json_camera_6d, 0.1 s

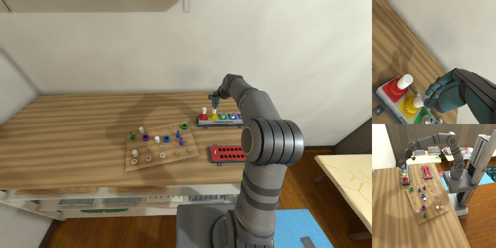R 155 -97 730, 0 70 71, -10 -71 70, 4, tips 13 30 105, 20 47 106, 5 47 105. Base. Camera 583, 0 -70 -72
{"arm": {"position": [0.155, -0.097, 0.730], "rotation": [-0.995, 0.071, -0.064, -0.096, -0.709, 0.698], "gripper": 0.004, "thumb": [0.013, 0.030, 0.105], "index": [0.020, 0.047, 0.106], "middle": [0.005, 0.047, 0.105]}, "base": [0.000, 0.000, 0.000]}

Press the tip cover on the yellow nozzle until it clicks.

{"arm": {"position": [0.155, -0.095, 0.731], "rotation": [-0.995, 0.071, -0.064, -0.096, -0.709, 0.698], "gripper": 0.000, "thumb": [0.013, 0.034, 0.103], "index": [0.020, 0.045, 0.104], "middle": [0.005, 0.045, 0.104]}, "base": [0.000, 0.000, 0.000]}
